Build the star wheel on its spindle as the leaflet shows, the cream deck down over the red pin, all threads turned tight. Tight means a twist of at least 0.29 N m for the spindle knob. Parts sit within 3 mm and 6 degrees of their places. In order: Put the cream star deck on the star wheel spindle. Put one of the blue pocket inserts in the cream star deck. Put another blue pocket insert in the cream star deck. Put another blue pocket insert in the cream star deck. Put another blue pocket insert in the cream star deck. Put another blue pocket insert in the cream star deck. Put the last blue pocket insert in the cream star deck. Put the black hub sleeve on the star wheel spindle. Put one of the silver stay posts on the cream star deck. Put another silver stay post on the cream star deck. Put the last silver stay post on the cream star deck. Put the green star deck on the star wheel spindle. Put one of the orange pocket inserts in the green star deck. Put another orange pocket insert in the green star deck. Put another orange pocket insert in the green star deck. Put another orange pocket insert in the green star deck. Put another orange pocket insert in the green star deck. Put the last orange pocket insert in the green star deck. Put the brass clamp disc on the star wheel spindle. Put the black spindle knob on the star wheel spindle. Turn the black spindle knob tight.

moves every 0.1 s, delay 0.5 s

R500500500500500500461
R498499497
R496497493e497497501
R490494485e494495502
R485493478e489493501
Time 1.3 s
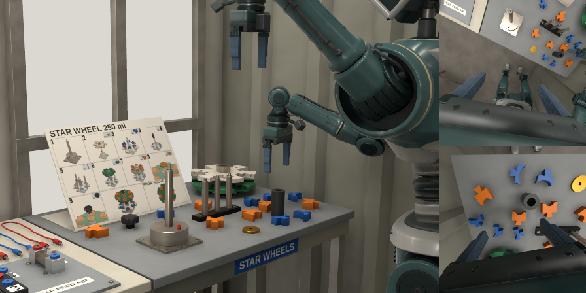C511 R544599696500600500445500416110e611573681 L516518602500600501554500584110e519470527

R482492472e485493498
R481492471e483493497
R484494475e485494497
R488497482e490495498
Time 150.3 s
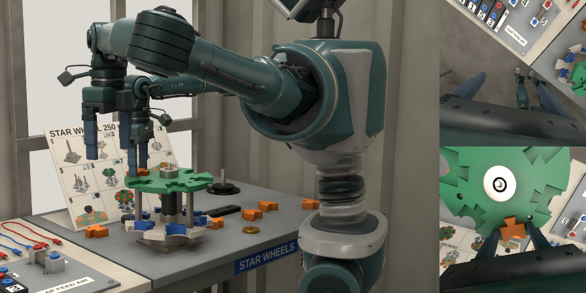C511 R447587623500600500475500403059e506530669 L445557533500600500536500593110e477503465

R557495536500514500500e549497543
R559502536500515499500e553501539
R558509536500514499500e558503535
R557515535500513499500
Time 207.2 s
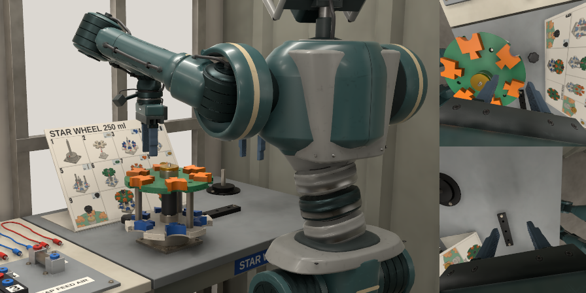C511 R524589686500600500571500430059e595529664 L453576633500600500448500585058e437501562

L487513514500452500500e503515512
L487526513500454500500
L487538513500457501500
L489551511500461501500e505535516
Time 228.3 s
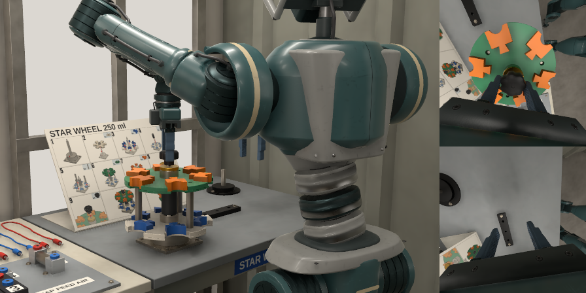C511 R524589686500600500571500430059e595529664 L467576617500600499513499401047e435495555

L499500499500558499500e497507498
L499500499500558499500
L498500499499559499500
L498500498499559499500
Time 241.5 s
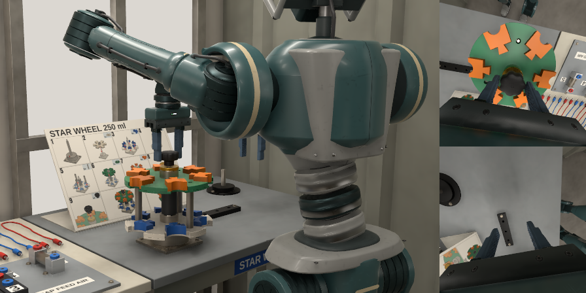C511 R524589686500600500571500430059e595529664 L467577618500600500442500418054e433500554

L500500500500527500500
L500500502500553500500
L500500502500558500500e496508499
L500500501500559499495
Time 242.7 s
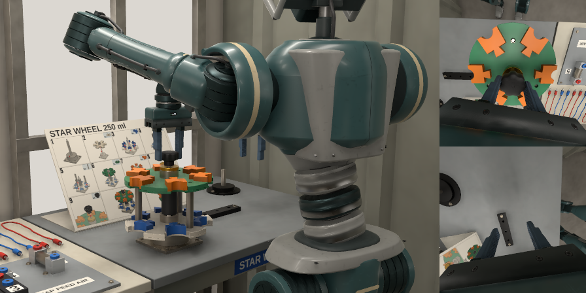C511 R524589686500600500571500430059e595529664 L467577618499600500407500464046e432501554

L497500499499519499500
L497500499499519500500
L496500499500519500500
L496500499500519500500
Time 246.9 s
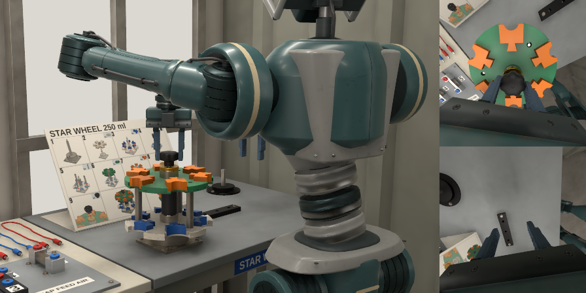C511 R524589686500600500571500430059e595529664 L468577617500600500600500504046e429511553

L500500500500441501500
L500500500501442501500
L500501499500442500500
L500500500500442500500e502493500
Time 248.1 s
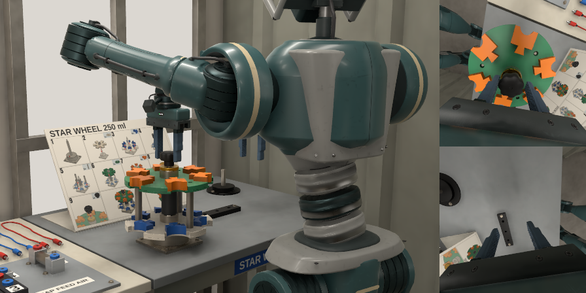C511 R524589686500600500571500430059e595529664 L467577618500600500412500547054e431505554

L501500499500442500500
L500500500500442500500
L499500500500442500500e505490501
L500500500500442501500
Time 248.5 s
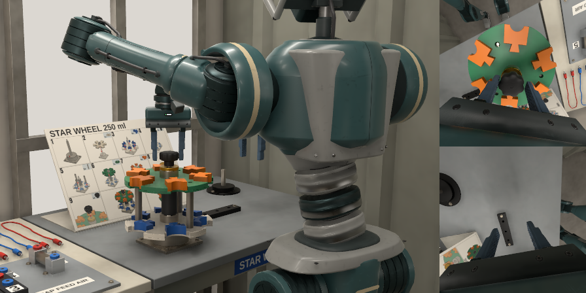C511 R524589686500600500571500430059e595529664 L467577618500600500406500466054e432502554

L501500500500441501500
L500500500500449500489
L500500500500488500500
L500500501500530500500
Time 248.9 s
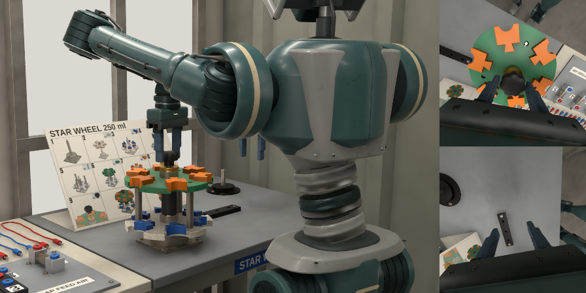C511 R524589686500600500571500430059e595529664 L467577618500600500462500408054e433499554

L500500502500554500500
L500500502500559499500e496507499
L500500501500560499495
L500500501500557499500
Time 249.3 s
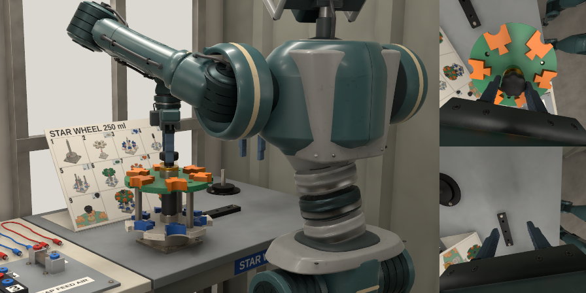C511 R524589686500600500571500430059e595529664 L467577617500600500520500402047e434496555

L500500500500543499500
L499500500500529499500
L499500500500521500500
L499500499500519500500
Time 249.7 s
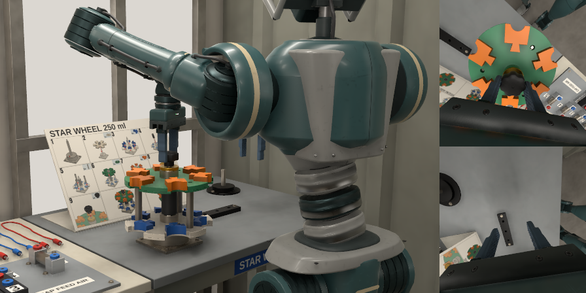C511 R524589686500600500571500430059e595529664 L467577618500600500443500418046e433500555

L499500499500519499500
L499500499500522499500
L498500499500534499500e499503499
L498500499500548499500
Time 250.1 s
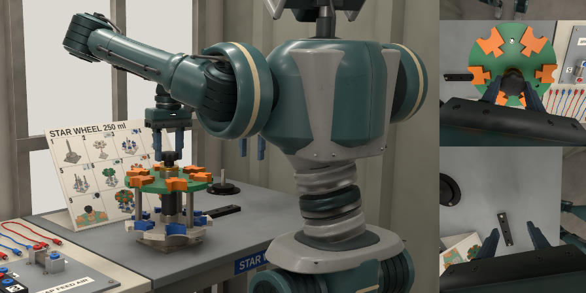C511 R524589686500600500571500430059e595529664 L467577618500600500411500454046e432502554

L498500499500557499500
L497500499500558499500e498506499
L497500499499558499500
L496500499499556500500
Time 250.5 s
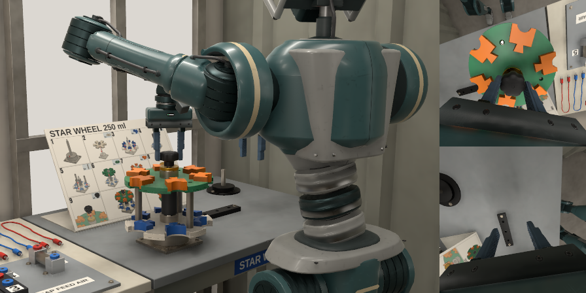C511 R524589686500600500571500430059e595529664 L467577618500600500401500488046e431503554

L496500499499543500500
L495500499499529500500
L495500500499521500500
L495500500499519500500
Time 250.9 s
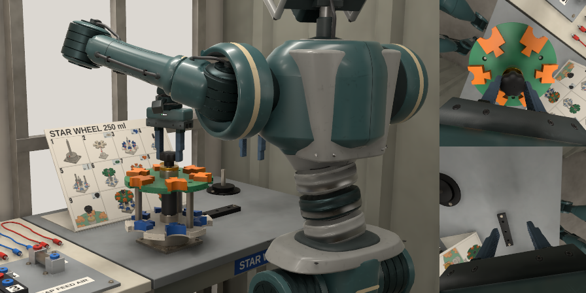C511 R524589686500600500571500430059e595529664 L468577618500600501424500565046e431506554

L495500500499519500500
L495500500499521500500e500499499
L495500500499534500500e500499499
L494500501499548500500e499502499
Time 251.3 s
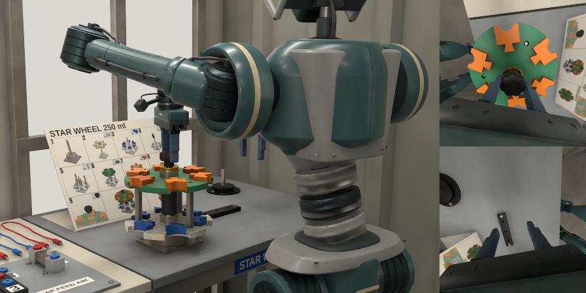C511 R524589686500600500571500430059e595529664 L468577618500600501464499593046e430508554

L494500501499556500500e498505499
L494500501500558501500e499505500
L494500502500559501500e499504500
L495500502500558501500e499504500
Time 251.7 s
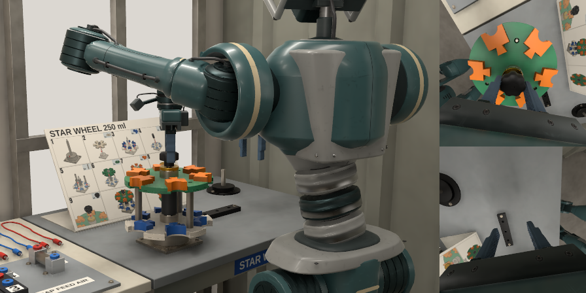C511 R524589686500600500571500430059e595529664 L468577617500600501499499600046e430508554

L495500503501558500500e499504500
L495500503501554500500e499503499
L496500504501535500500
hold
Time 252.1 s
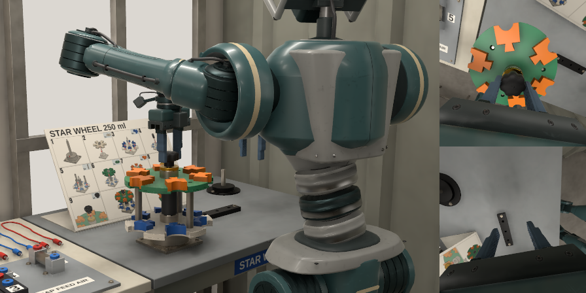C511 R524589686500600500571500430059e595529664 L468577617501600500573500569046e429510553

L497500504501502500500
hold
L499501501500500500500
hold
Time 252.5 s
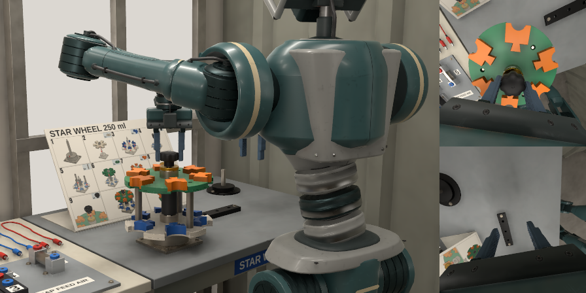C511 R524589686500600500571500430059e595529664 L468577617500600499600500505046e429512553

hold
hold
L500500500500500500500
hold
hold
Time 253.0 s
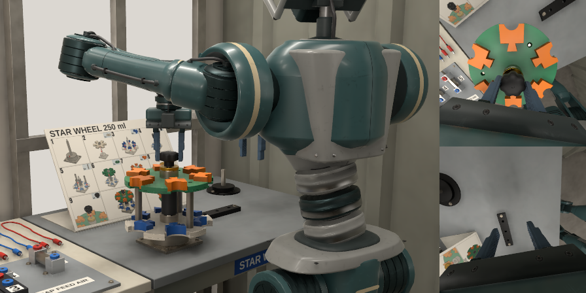C511 R524589686500600500571500430059e595529664 L468577617500600499600500502046e429512553

hold
L500500501500496500510
L498500502501476500508
L497500504501456501500
L497500502500446501500
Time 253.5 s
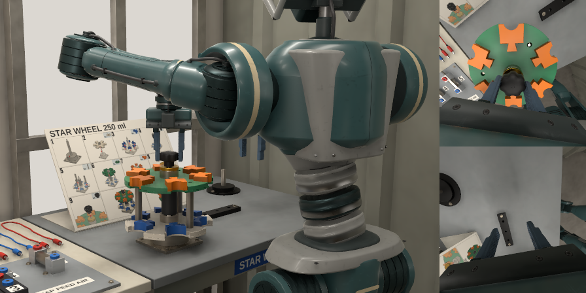C511 R524589686500600500571500430059e595529664 L468577617500600499600500502046e429512553

L499500501500444500500e502494501
L500500500500444500500
L501499500500444500500
L501499500500444500500
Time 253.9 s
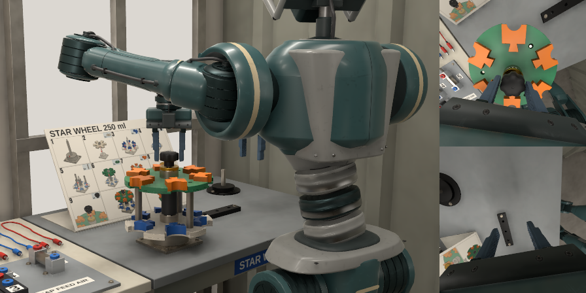C511 R524589686500600500571500430059e595529664 L467577617500600500597500524054e429512553

L500500500500444501500e501493500
L500500500500444501500
L500500500500443501500
L500500500501444500500
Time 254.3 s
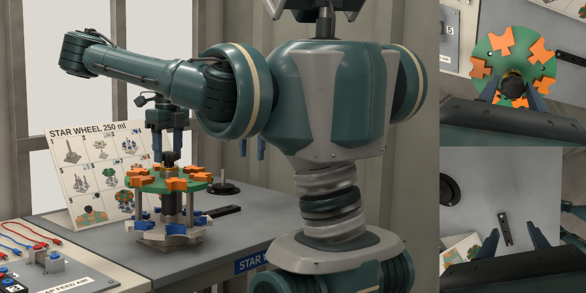C511 R524589686500600500571500430059e595529664 L467577618500600500551500586054e429510554

L500500500501444500500e502493499
L500500500500444500500
L500500500500444500500
L500500500500444500500
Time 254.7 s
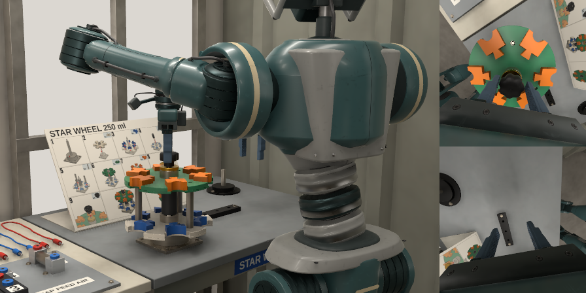C511 R524589686500600500571500430059e595529664 L467577618500600500483500599054e430508554

L500500500500444501500e503492502
L500500500500443501500
L500500500500443501500
L500500500500444500500e503492500
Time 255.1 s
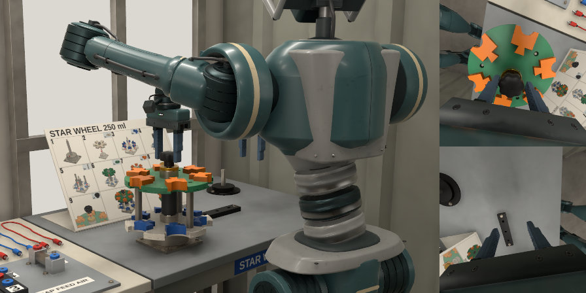C511 R524589686500600500571500430059e595529664 L467577618500600500412500548054e431505554

L500500500500451500489
L500500500500489500500
L500500500500530500500
L499500499500552500500
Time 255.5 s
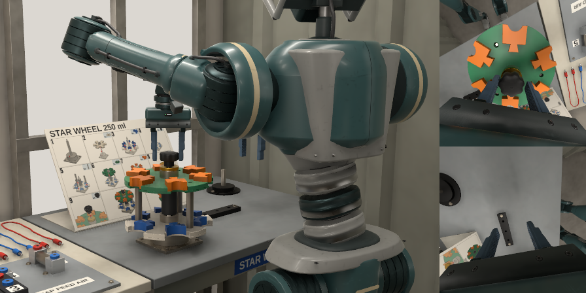C511 R524589686500600500571500430059e595529664 L467577618500600500405500469054e432503554

L499500499500556500500e498506500
L498500499500557500494
L498500499500555500500
L497500499500543500500
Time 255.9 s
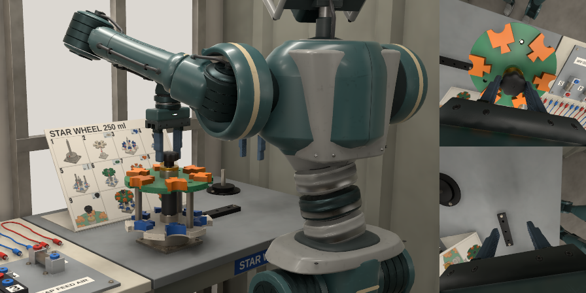C511 R524589686500600500571500430059e595529664 L467577618500600500429500430047e432501554

L497500499500529500500
L496500499499521500500
L496500499499519500500e499500498
L496500499499519500500e499499498
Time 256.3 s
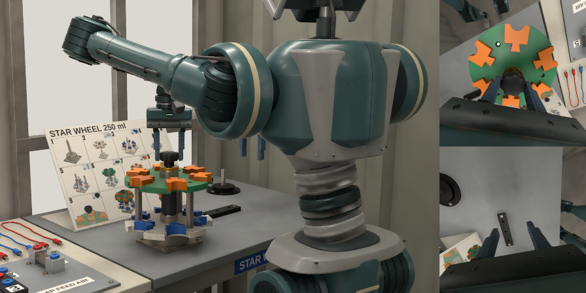C511 R524589686500600500571500430059e595529664 L468577618500600500400500508047e431505554

L496500499499521500500e498501497
L496500499499534500500e498503498
L495500499499548500500e498505498
L495500499499555500500e498506499
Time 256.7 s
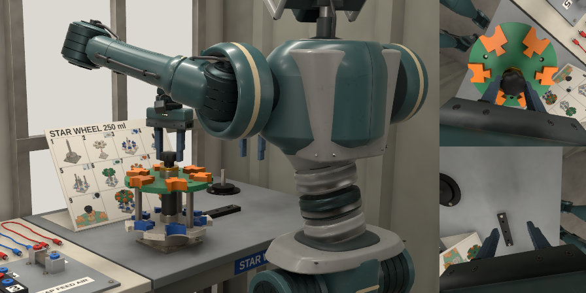C511 R524589686500600500571500430059e595529664 L468577618500600501412500548047e431506554

L495500500499556500500e498506499
L494500500499557500500e498506499
L494500501499557500500e498504498
L494500501499557500500
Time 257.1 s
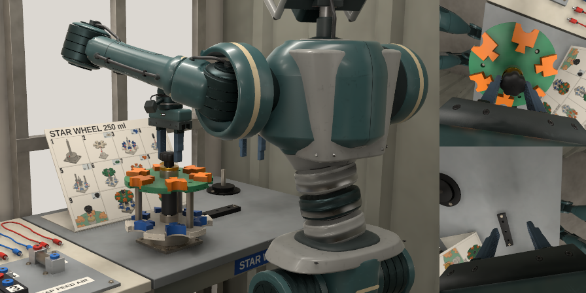C511 R524589686500600500571500430059e595529664 L468577618500600501438499578047e430507554

L494500502499557501500
L494500502500557501500
L495500503500557501500e500503501
L495500503500556501500e500502501
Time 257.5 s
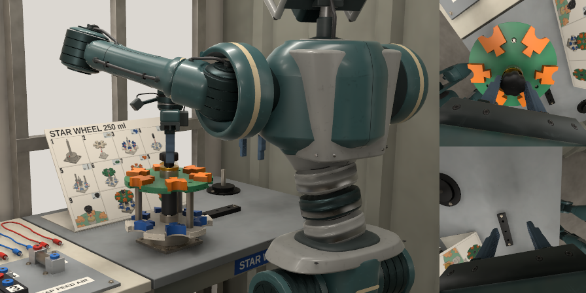C511 R524589686500600500571500430059e595529664 L468577617500600501513499599047e430509553

L495500504500553501500e500502501
L496500504500535501500
hold
L500501501500493500500
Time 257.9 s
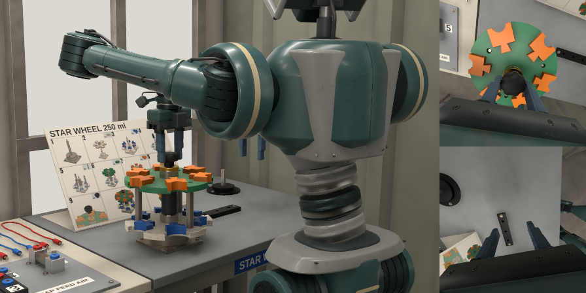C511 R524589686500600500571500430059e595529664 L468577617501600500581499559047e429511553

hold
hold
hold
hold
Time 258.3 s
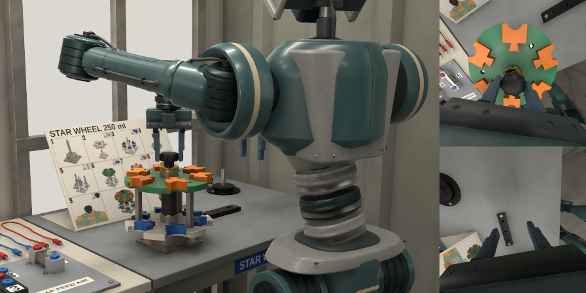C511 R524589685500600500571500430059e595529664 L468577617500600499600500504047e429512553

L498501502501505500490
L497501504501510500500
L497501504501514500500
L497501504501514500500
L497501504501510500500
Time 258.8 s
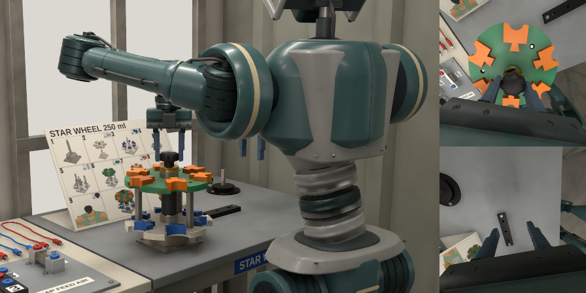C511 R524589686500600500571500430059e595529664 L468577617500600499599500511047e429512553

hold
hold
L499501501500500500500
hold
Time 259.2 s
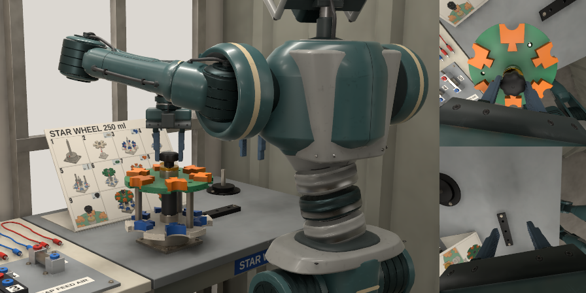C511 R524589685500600500571500430059e595529664 L468577617500600499600500498047e429512553

hold
hold
L500500500
hold
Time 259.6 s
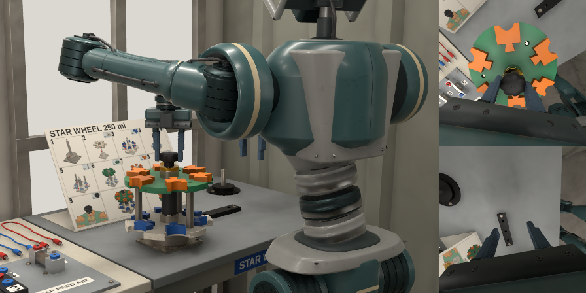C511 R524589685500600500571500430059e595529664 L468577617500600499600500493047e429513553

hold
hold
L500500500500500500516
hold
hold
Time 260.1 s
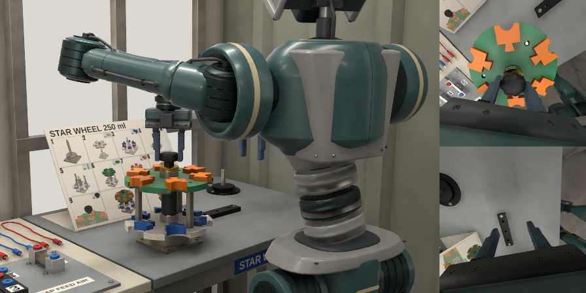C511 R524589686500600500571500430059e595529664 L468577617500600499600500493047e429512553

hold
hold
L499498501
L498494503501502500500
